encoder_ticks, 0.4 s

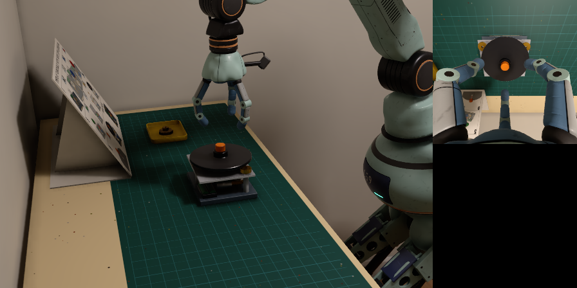R joints -18 19 79 -4 73 -41, 495 152 173, 0 -1 -100, 51 86 -1, 78, tips 0 -49 148, 40 23 148, -40 23 148. Torso joints 187. Base. Camera 779 1306 621, -20 -90 -40, -97 23 -3
1846,2260,2943,2006,2877,1582,78,0,-49,148,40,23,148,-40,23,148,187,0,0,2048

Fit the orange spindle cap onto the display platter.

1824,2182,2966,2004,2935,1599,142,0,-82,146,71,41,147,-71,41,147,187,0,0,2048
